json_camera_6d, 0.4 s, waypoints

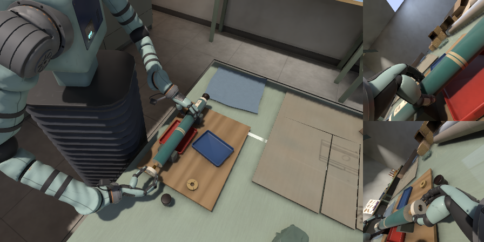R -110 182 734, 50 -67 55, 78 63 5, 32, tips 13 18 105, 18 63 106, 3 61 105. L 36 -18 891, 34 74 58, -80 -11 59, 38, tips 13 -13 105, 17 -64 105, 4 -65 105. Base. Camera 753, 3 -63 -78
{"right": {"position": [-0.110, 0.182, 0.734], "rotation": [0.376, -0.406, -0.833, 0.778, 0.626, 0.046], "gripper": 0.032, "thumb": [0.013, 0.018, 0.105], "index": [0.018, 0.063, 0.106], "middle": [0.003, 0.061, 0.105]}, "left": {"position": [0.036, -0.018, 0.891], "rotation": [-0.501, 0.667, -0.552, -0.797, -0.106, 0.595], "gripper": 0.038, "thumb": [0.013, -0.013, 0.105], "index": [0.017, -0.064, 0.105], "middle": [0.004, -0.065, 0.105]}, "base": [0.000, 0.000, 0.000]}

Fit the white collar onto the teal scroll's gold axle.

{"right": {"position": [-0.105, 0.175, 0.740], "rotation": [0.376, -0.407, -0.833, 0.779, 0.625, 0.046], "gripper": 0.017, "thumb": [0.015, 0.039, 0.099], "index": [0.017, 0.048, 0.102], "middle": [0.004, 0.054, 0.103]}, "left": {"position": [0.036, -0.017, 0.892], "rotation": [-0.499, 0.667, -0.554, -0.798, -0.104, 0.593], "gripper": 0.024, "thumb": [0.018, -0.053, 0.090], "index": [0.017, -0.037, 0.095], "middle": [0.004, -0.050, 0.100]}, "base": [0.000, 0.000, 0.000]}
